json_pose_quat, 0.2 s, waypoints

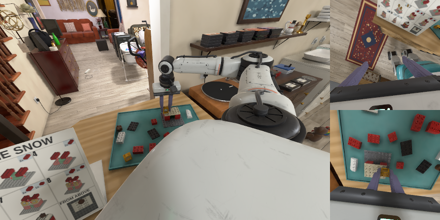R 369 -531 98, 7 -8 -99, 77 64 0, 31. L 268 258 383, 0 0 -100, 0 -100 0, 128. Base. Head -60 40. Camera 111 -74 534, 38 -66 -65, -87 -50 0
{"right": {"position": [0.369, -0.531, 0.098], "rotation": [0.049, 0.422, 0.905, -0.021], "gripper": 0.031}, "left": {"position": [0.268, 0.258, 0.383], "rotation": [0.000, 1.000, 0.000, 0.000], "gripper": 0.128}, "base": [0.000, 0.000, 0.000], "head": [-1.051, 0.701]}

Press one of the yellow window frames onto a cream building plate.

{"right": {"position": [0.360, -0.534, 0.096], "rotation": [0.045, 0.410, 0.911, -0.020], "gripper": 0.020}, "left": {"position": [0.268, 0.259, 0.382]}, "head": [-1.049, 0.701]}
